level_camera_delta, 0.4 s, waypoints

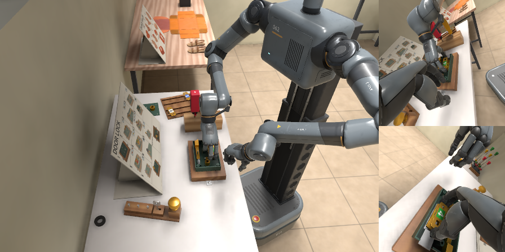R 92 936 842, -3 99 11, 7 11 -99, 70, tips 18 5 123, 28 91 125, 6 92 124, -13 41 61. L 177 862 694, -1 100 -1, 62 0 -78, 34, tips 17 -22 124, 26 -72 124, 6 -72 125, -13 -40 66. Base. Camera 1005, 0 69 73, 100 1 0

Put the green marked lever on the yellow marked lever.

R500503500501500499485t500505501i500498500m500497500r500500500 L500500500500500500499t500500500i500501500r500500500 B500500500
